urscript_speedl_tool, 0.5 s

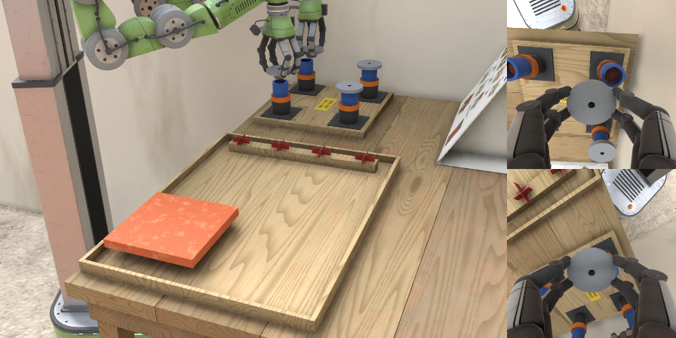R 46 542 1654, 0 100 0, -62 0 78, 57, tips 19 -36 146, 18 37 147, -18 36 147, -18 -36 146. L 149 545 1839, 0 100 -1, 39 1 92, 57, tips 19 37 146, 18 -36 146, -18 -38 146, -18 37 147. Base. Camera 1515, -2 46 89, 100 5 0

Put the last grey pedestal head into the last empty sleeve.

speedl(in_tool([0.002, -0.004, 0.001, 0.00, 0.00, 0.00]), a=5) # right
rq_move(169) # right
set_thumb([0.000, 0.000, 0.000]) # right
set_index([0.000, 0.000, 0.000]) # right
set_middle([0.000, 0.000, 0.000]) # right
set_ring([0.000, 0.000, 0.000]) # right
speedl(in_tool([-0.002, -0.003, 0.000, 0.00, 0.00, 0.00]), a=5) # left
rq_move(170) # left
set_thumb([0.000, 0.000, 0.000]) # left
set_index([0.000, 0.000, 0.000]) # left
set_middle([0.000, 0.000, 0.000]) # left
set_ring([0.000, 0.000, 0.000]) # left
set_base([-0.005, 0.027, 0.115])
